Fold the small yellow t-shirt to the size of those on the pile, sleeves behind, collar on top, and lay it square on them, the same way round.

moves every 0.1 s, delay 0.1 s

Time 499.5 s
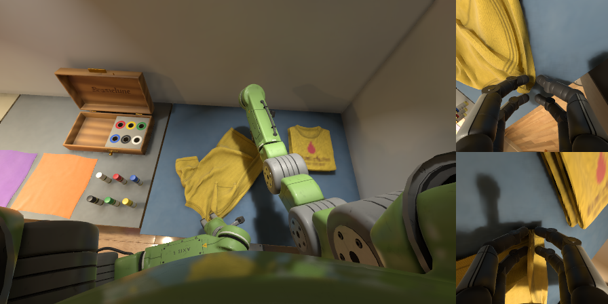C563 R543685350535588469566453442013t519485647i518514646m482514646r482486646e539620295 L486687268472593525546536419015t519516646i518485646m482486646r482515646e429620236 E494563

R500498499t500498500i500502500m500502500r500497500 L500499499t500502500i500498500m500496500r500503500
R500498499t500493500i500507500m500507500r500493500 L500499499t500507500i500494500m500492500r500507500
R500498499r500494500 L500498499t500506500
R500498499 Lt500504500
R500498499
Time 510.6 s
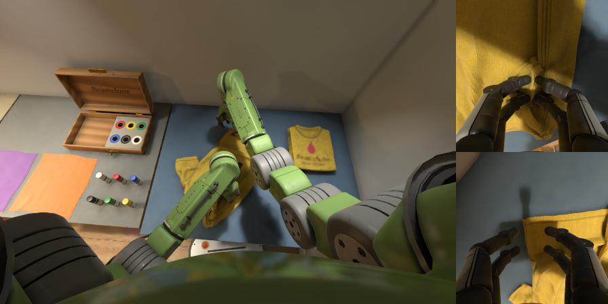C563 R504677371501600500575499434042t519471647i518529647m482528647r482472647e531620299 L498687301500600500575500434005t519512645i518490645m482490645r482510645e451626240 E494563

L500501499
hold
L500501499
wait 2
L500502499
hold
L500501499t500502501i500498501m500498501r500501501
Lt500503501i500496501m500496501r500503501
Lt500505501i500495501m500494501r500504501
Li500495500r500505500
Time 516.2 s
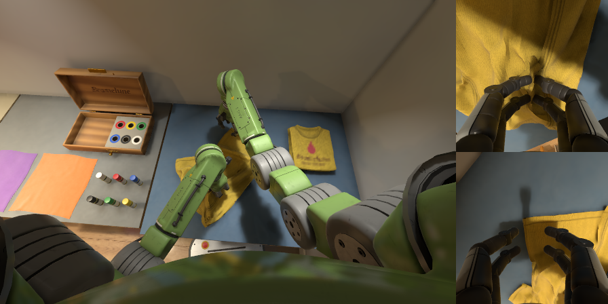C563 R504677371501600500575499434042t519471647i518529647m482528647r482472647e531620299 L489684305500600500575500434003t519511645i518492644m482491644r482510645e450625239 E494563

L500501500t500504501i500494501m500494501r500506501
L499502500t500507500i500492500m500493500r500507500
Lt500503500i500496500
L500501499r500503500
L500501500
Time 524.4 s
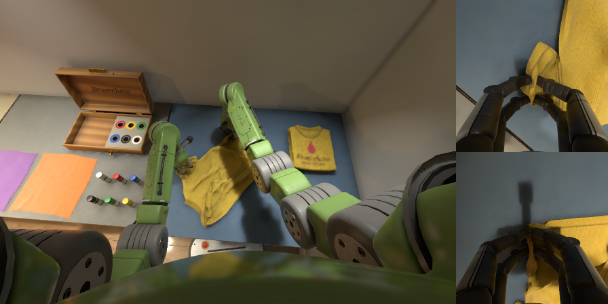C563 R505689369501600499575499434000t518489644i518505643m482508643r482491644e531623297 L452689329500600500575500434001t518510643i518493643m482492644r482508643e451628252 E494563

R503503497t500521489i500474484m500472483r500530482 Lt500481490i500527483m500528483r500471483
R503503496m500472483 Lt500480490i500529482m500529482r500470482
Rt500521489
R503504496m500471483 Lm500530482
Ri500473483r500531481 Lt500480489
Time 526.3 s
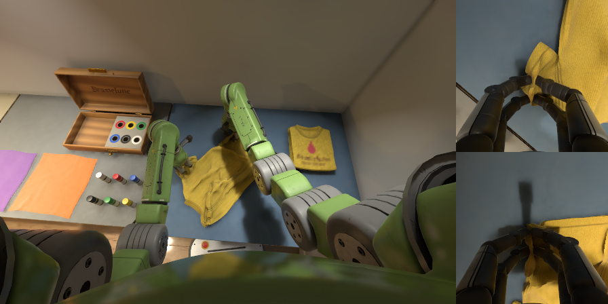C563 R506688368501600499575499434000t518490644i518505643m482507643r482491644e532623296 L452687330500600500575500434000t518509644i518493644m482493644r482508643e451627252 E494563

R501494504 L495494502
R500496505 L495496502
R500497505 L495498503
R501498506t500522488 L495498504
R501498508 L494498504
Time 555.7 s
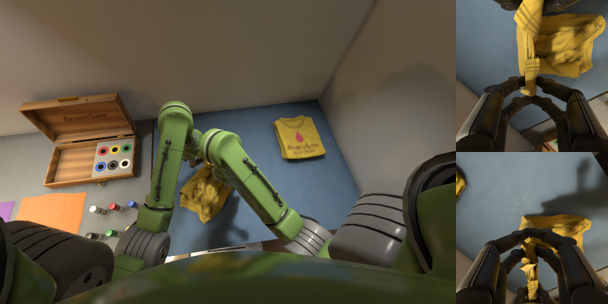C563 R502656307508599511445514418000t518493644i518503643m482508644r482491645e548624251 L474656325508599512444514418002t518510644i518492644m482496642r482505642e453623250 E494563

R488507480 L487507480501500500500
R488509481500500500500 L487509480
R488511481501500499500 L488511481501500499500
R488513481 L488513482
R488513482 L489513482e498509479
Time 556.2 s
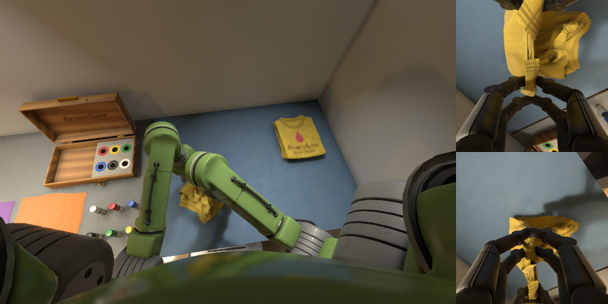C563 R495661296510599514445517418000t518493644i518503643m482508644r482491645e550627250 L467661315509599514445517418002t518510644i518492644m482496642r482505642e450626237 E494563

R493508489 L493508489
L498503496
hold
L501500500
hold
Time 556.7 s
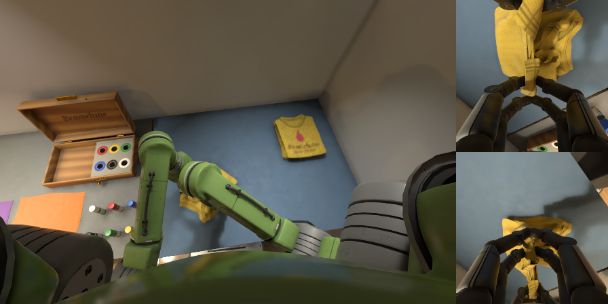C563 R492663293510599513445516418000t518493644i518503643m482508644r482491645e550628250 L465663311509599514445516418002t518510644i518492644m482496642r482505642e449627231 E494563

hold
L500500500
L501501500
hold
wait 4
R497504495501500500500 L497503495501500499500
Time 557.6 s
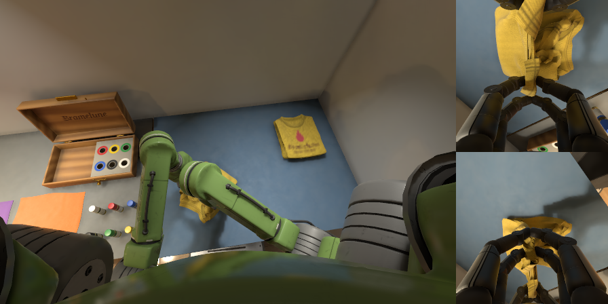C563 R492663293510599513445516418000t518493644i518503643m482508644r482491645e550628250 L465663311509599514445516418002t518510644i518492644m482496642r482505642e449627231 E494563

R493508490e501502500 L493507490
R492510488501500499500e501499500 L492509488
R493510488e501499500 L493510488501500500500
R493510489501500500500e501501500 L493510489
R493510490 L493510489501500499500
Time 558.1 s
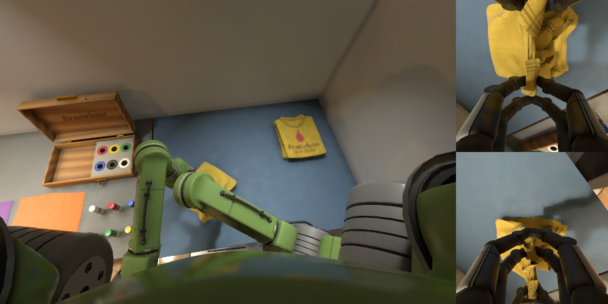C563 R489667288511598515445518418000t518493644i518503643m482508644r482491645e550628250 L462667307510598515445518418002t518510644i518492644m482496642r482505642e449628225 E494563

R494511490501500500500 L493511490
R493511490 L494511490
R494512490501500500500 L494511490501500500500
R494512491 L494512490
R494512491 L495513491
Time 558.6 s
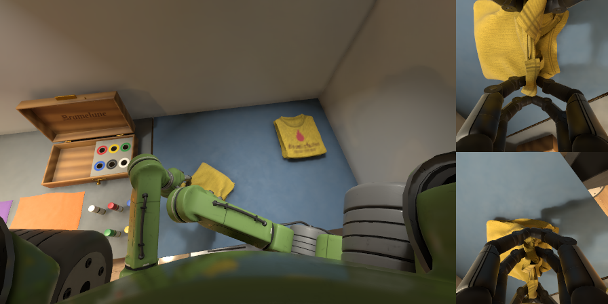C563 R485672283512598517445520419000t518493644i518503643m482508644r482491645e549630251 L458672302511598516445520419002t518510644i518492644m482496642r482505642e451629217 E494563

R495512491 L494513491
R495513491501500500500 L495513492501500499500
R495512492 L495512492
R497507496 L497508495
R500502498
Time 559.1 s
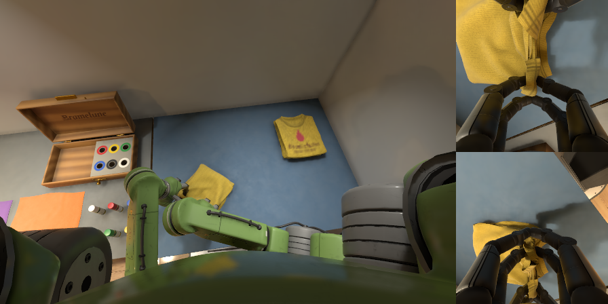C563 R482679279512598518445522419000t518493644i518503643m482508644r482491645e548633251 L455679297512598517445521419002t518510644i518492644m482496642r482505642e453628210 E494563

hold
R501500500 L501499500
hold
hold
hold
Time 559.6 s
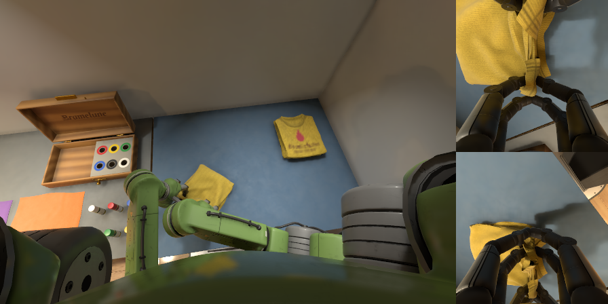C563 R482680278512598518445521419000t518493644i518503643m482508644r482491645e548634251 L455680297512598517445521419002t518510644i518492644m482496642r482505642e453628210 E494563

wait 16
R500503500 L501503500
R500506499 L501506500
R500507499 L501506501
R500506499499499500500 L501506501t500481491i500528484m500523486r500477486
Rt500515492i500481489m500477488r500526486 L501503500t500485493i500523487m500519490r500481490
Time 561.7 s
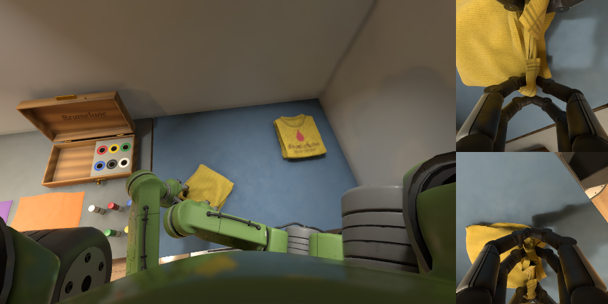C563 R482683278512598518445521419000t518493644i518503643m482508644r482491645e549635251 L455682297512598517445521419002t518510644i518492644m482496642r482505642e453629210 E494563

R500500500t500502499i500498499m500493498r500509497 Lt500486494i500521489m500517491r500483491
R500499500t500492502i500511503m500506502r500495501 Lt500490496i500515493m500511495r500489495
Ri500511504m500507503r500494502 L501499500t501500500i500502499m500498501r500501501
R501498500t500491501i500513503m500512502r500490501 L501498500t500507502i500491502m500488504r500511504
Rt500496501i500506502m500506501r500494501
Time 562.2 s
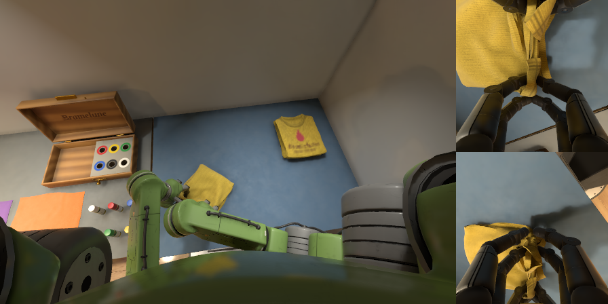C563 R482683278512598517446521418009t518487646i518512646m482513646r482487646e548635251 L455683297512598517445521419004t518511645i518491645m482494644r482507644e453629210 E494563

Rt500494500i500507500m500507500r500494500 L500499500t500510502i500487502m500487503r500513503
R500499499t500497500i500504500m500502500r500498500 L500499500t500504501i500494501m500495501r500505501
R500498499t500494500i500507500m500505500r500495500 L500498500t500506500i500493500m500493500r500507500
Rt500497500i500503500m500502500r500497500 Lt500501500i500498500m500497500r500503500
R501499500t500494500i500506500m500506500r500494500 L501499499t500505500i500495500m500493500r500507500
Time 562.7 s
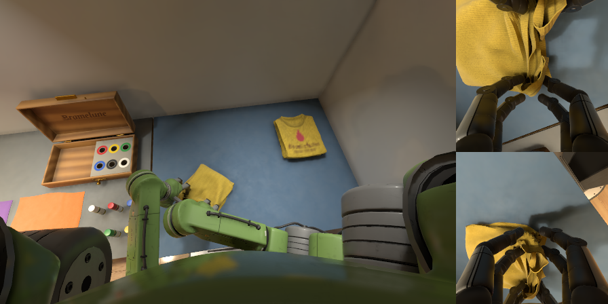C563 R482682278512598517446520418026t518479646i518521647m482521647r482480647e548634251 L455682297512598518445521419026t518521647i518479647m482480647r482520647e453629210 E494563

Rt500498500i500503500m500503500r500497500 L501499499t500502500i500498500m500497500r500503500
R500499500t500495500i500506500m500506500r500494500 L500498500t500506500i500494500m500494500r500506500
R500498500t500498500i500503500m500503500r500497500 Lt500502500i500498500m500498500r500502500
Rt500494500i500506500m500506500r500494500 L500499500t500506500i500494500m500494500r500506500
R500499500 L501499500
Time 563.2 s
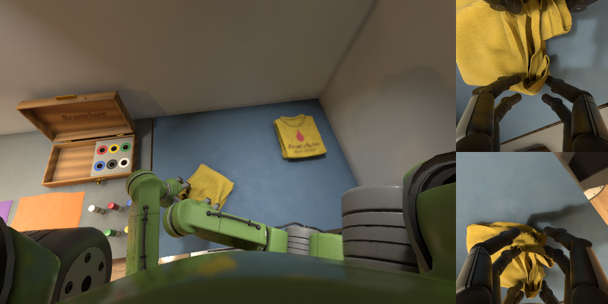C563 R482681278512598517446521418037t518474646i518527647m482527647r482474647e548634251 L455681297512598517445521419036t518527647i518474647m482474647r482526647e453629210 E494563

R500499500
Li500498500
hold
hold
hold
hold
R501500500
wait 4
R495498492498501502500t500499500i500501500m500501500r500498500 L493498490498500502500i500499500m500499500r500501500
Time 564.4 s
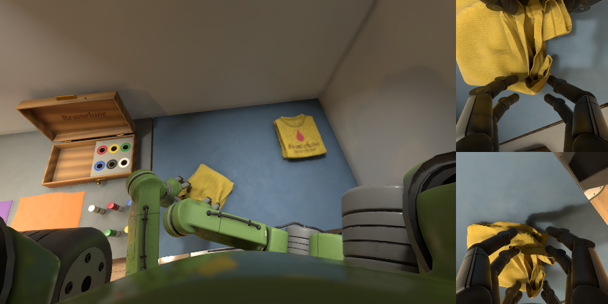C563 R482681278512598517446521418045t518469646i518530647m482531647r482470647e548634251 L455681297512598517445521419045t518531647i518470647m482470647r482530647e453629210 E494563

R490496484497501503500t500497500i500503500m500503500r500497500 L488495482496500503500t500502500i500497500m500497500r500503500
R491493485497500503500t500494500i500506500m500506500r500494500 L489493484496500503500t500506500i500494500m500494500r500506500
R494489490496500503500t500498500i500503500m500503500r500498500 L492490488496500503500t500502500i500498500m500498500r500502500
R496483494496500502500t500494500i500507500m500506500r500493500 L496483493496500503500t500506500i500494500m500494500r500506500
R498478497497500501500t500498500i500503500m500503500r500497500 L499478497497500502500t500502500i500497500m500498500r500502500
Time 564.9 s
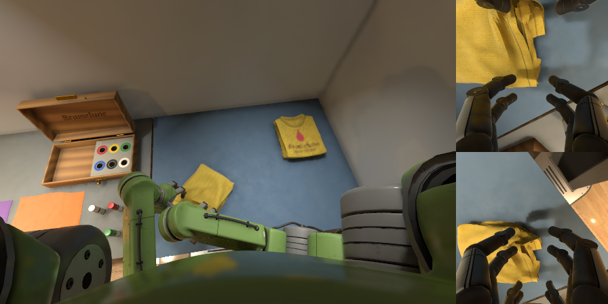C563 R478677272507599511444513418054t518465646i518535647m482535647r482466647e547634251 L450677290507599511445513418052t518534647i518466647m482466647r482534647e455626208 E494563

R500479500498500501500t500494500i500506500m500506500r500493500e499486500 L500479501498500502500t500507500i500493500m500493500r500507500e498498504
R502484503498500501500t500498500i500502500m500502500r500498500e501491500 L502483502498500502500t500502500i500498500m500498500r500502500e495496510
R505488507498500501500t500495500i500505500m500505500r500495500 L505487507497500501500t500506500i500494500m500494500r500506500
R508489512498501501500t500498500i500502500m500502500r500498500 L509489512498500501500t500502500i500498500m500497500r500503500
R512490517499501501500t500495500i500505500m500505500r500495500 L512490517498500501500t500505500i500494500m500494500r500506500
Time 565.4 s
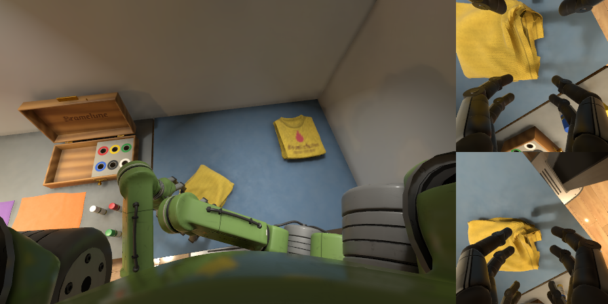C563 R479670273505600507444508417065t518459646i518541647m482540647r482459647e547631252 L451669292504600507444508417065t518541647i518460647m482460647r482540647e452626212 E494563

R514491520499500501500t500498500i500502500m500503500r500498500 L514491520498500501500t500502500i500497500m500497500r500503500
R516493522498500501500t500495500i500505500m500505500r500495500 L515493522498500501500t500504500i500495500m500495500r500505500
R516494523t500498500i500503500m500503500r500498500 L516494523i500497500m500497500r500503500
R515496522499500501500t500496500i500505500m500504500r500495500 L516495522499500501500t500504500i500496500m500496500r500504500
R514498520i500503500r500497500 L514497521499500501500
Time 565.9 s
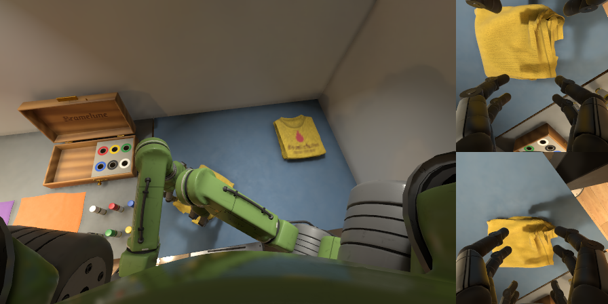C563 R487665285502600504444504418075t518455646i518545647m482545647r482455647e550628250 L459665303502600504444504417075t518546647i518454647m482454647r482546647e449625226 E494563

R514499519500500500500t500497500i500503500m500503500r500496500 L513498519499500501500t500503500i500497500m500497500r500503500
R513500518499500500500i500502500 L513499518i500497500m500497500r500503500
R513501518t500498500i500502500m500503500r500498500 L513500518500500500500t500502500
R512501518500500500500t500498500i500502500r500498500 L512501518t500502500i500497500m500497500r500503500
R512501517t500498500i500502500r500498500 L512501518500500500500t500502500i500498500
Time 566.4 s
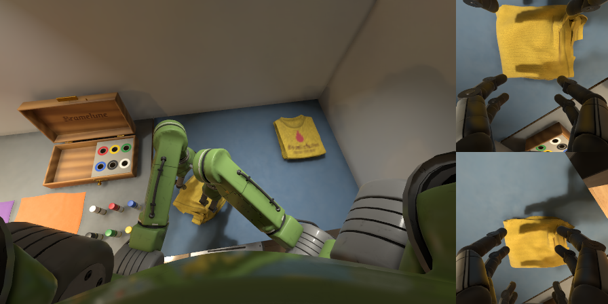C563 R494665296501600501444502417082t518451646i518549647m482549647r482451647e550627250 L466665314500600502444501417082t518549647i518451647m482451647r482549647e450624239 E494563

R513502518500500500500t500498500i500503500m500502500r500498500 L513502517499500500500t500503500i500498500m500498500r500502500
R513503518500500501500t500498500r500498500 L513503517
R513504517t500498500i500502500m500502500r500498500 L513504518500500500500t500502500i500498500m500498500r500502500
R513506517500500500500t500498500i500502500m500502500r500498500 L512505518
R512506517 L512506516500500501500
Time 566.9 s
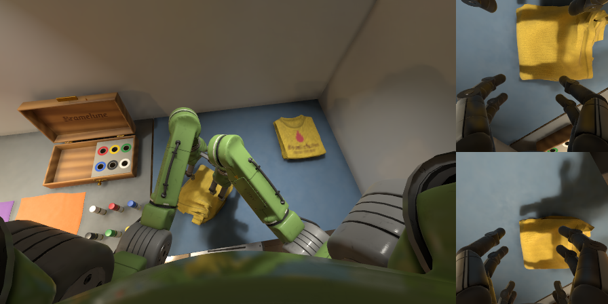C563 R501667306500600501444500417088t518448646i518552647m482551647r482448647e549628250 L473667324500600500444500417088t518552647i518448647m482448647r482552647e453624251 E494563

R507503510500500500500 L508503510
R502501502
hold
hold
hold
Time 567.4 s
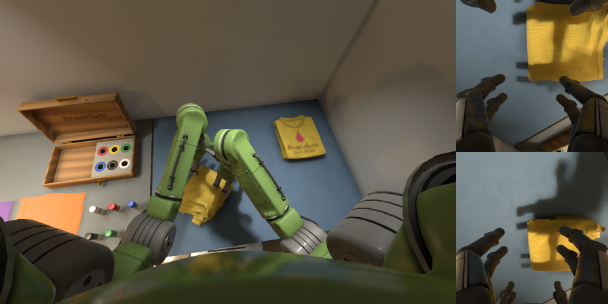C563 R503669309500600500444500417090t518447646i518553647m482552647r482448647e548628251 L476668328499600500444499417089t518553647i518448647m482447647r482552647e455624256 E494563

hold
R499505502499500502500t500507500i500495500m500496500r500505500 L501505499498500499500t500494500i500505500m500504500r500495500
R498510503499500505500i500490500m500490500r500511500 L503511498495499499500i500510500m500510500r500490500
R498512504499500506500i500490500r500510500 L503513498494499499500i500510500
R498512503499500506500t500501500i500496500m500496500r500505500 L503512498495500499500i500505500m500504500r500496500
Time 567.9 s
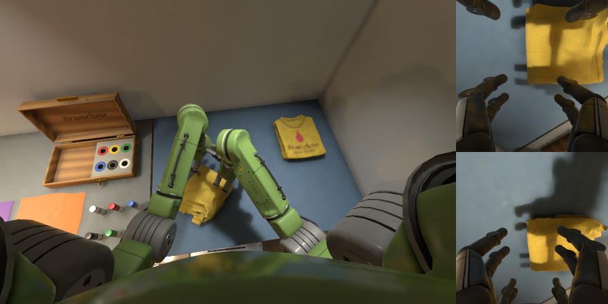C563 R502672310495600499444496417078t518453646i518547647m482547647r482454647e548630251 L477672327500600495445496417078t518548647i518453647m482453647r482547647e455624257 E494563

R498512502498500506500i500497500m500497500r500502500 L502512498495500499500i500503500m500503500r500497500
R499512501498500505500t500501500i500498500r500502500 L502512498495500499500t500499500m500502500
R500512500499500504500t500503500 L501512499496500499500t500497500
R499511500500500504500t500505500i500498500m500498500 L500512499497500499500t500496500i500502500m500502500r500498500
R500512500t500505500 L500513499t500496500
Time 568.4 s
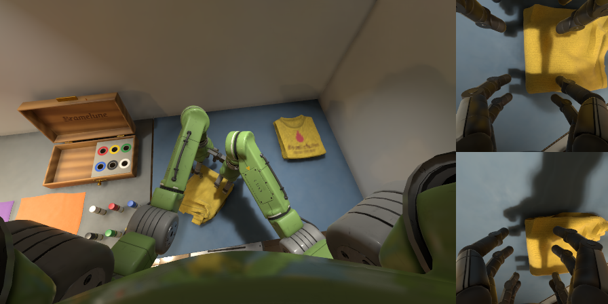C563 R501679312486599496445489417072t518455647i518543647m482543647r482458647e549634250 L477679327502599485445489417071t518545647i518458647m482457647r482542647e456624261 E494563

R501513499t500504500i500492499m500492499r500508499 L500513499i500504500m500504500r500496500
R500513498t500502500i500498500m500498500r500502500 L500512499500500500500t500491499i500515498m500515498r500485498
R500511499t500505499i500493499m500493499r500507499 L500511499t500499500i500502500m500502500r500498500
R500507499t500501500i500502500m500502500r500497500 L500507499t500492499i500510499m500510499r500490499
L500502500t500487498i500514497m500514497r500486497
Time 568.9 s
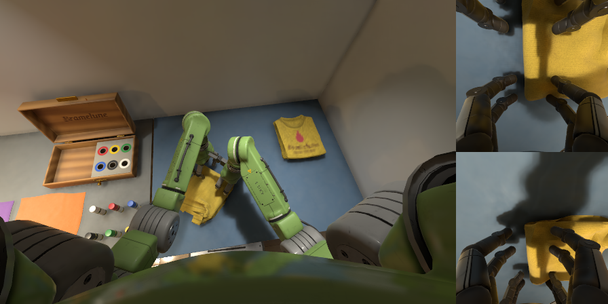C563 R501685312485599496445488418060t518461646i518537646m482537646r482463646e550635249 L477686326502599484445488418056t518539647i518466646m482466646r482534646e456626262 E494563

Lt500490499i500511498m500511498r500489498
Lt500494499i500506499m500506499
Lt500497501i500501501m500501501r500498501
Lt500498500i500500501m500499501r500500501
Lt500499501i500499501m500499501r500501501
R500500499 L500500499t500499500r500501501
R500501499 L500501499t500500501i500499501
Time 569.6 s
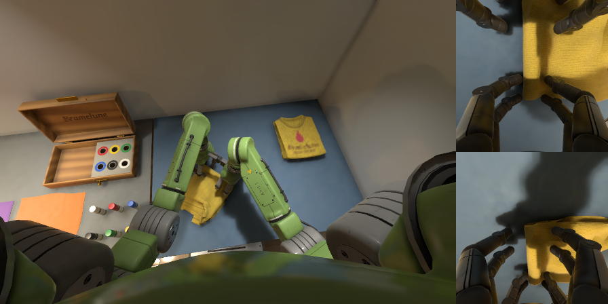C563 R501686312485599496445488418063t518460646i518539646m482539647r482460646e550636249 L477686327502599484445488418034t518527646i518477645m482476646r482524645e456626262 E494563

hold
R499501500 L500501499
R499501500
R500501499 Lt500499500
L500500499
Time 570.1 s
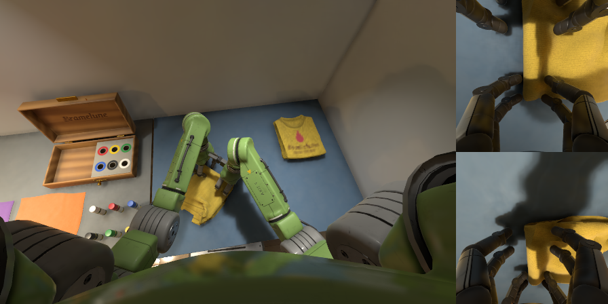C563 R501687312485599496445488418063t518460646i518539646m482539647r482460646e550636249 L477686327502599484445488418035t518527647i518476646m482475646r482525646e456627262 E494563

R500501499 L501501498m500500501
hold
R500501499 L500500499
R500501499
R500501499 L500501499
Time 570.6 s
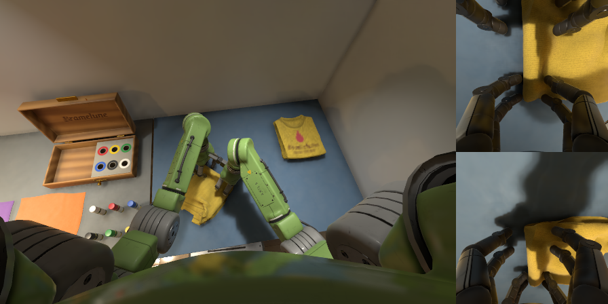C563 R501687312485599496445488418063t518460646i518539646m482539647r482460646e550636249 L477687326502599484445488418035t518526647i518476646m482475647r482524646e456627262 E494563

R500501499
R500501499
R499501499 L500501499
R499502499
hold
